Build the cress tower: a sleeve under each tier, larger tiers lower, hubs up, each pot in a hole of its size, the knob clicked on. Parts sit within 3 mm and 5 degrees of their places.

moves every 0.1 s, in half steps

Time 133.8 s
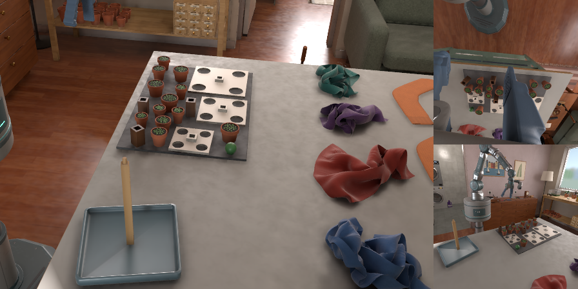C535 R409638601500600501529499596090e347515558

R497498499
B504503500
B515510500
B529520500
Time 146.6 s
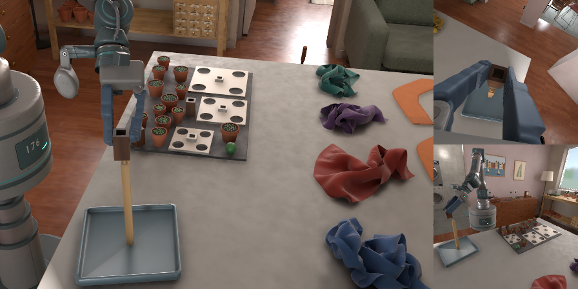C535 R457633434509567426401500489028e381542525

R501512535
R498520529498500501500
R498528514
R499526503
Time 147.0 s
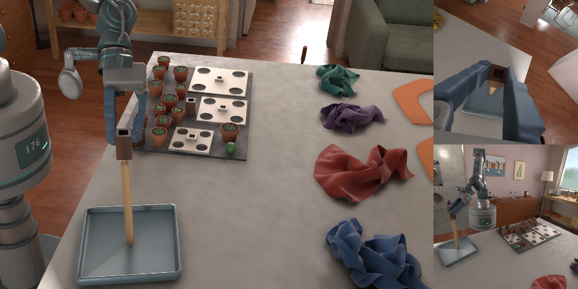C535 R457637439508566426401500489028e383542526

R498522501
R497518504
R497518504
R499510503
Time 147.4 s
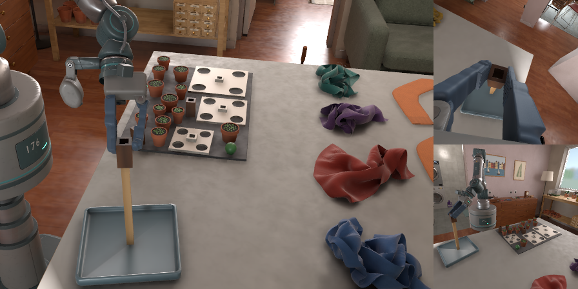C535 R457641439508566426401500489028e385543525

hold
hold
R499516503502500499500
R498538501
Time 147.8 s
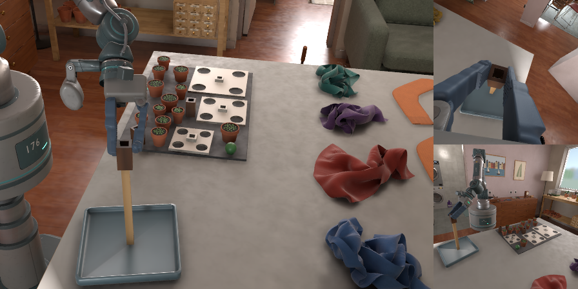C535 R457643439508566426401500489028e385543524

R499570503
R499588503
R500602504
R499606503
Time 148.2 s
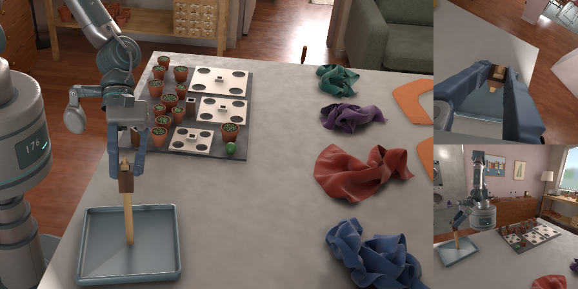C535 R457657438508567426401500489028e394549519

R500608504
R500606504
R500602504
R499598503
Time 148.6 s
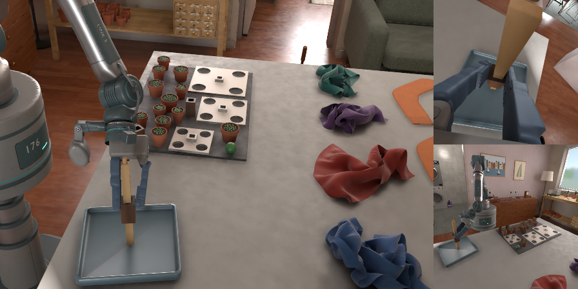C535 R457681438508567426401500489028e406560513

R499580503
R500558504
R500536504
R500524504
